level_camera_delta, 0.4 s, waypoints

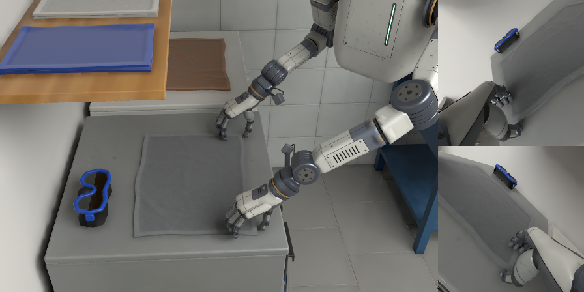R 49 875 1223, -6 100 -2, -97 -6 -24, 50, tips 15 15 124, 21 79 126, 4 79 125, -12 80 122, -28 82 109. L 71 875 843, -6 100 -2, 100 6 5, 50, tips 15 -14 124, 21 -79 126, 4 -79 125, -12 -80 122, -28 -82 109. Camera 891, 0 60 80, 100 0 0

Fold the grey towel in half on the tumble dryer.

R500504500500500500486t501516498i500492499m500496499r500494500l500494500 L501505500500500500486t500489500i500505500m500510500r500505500l500505500
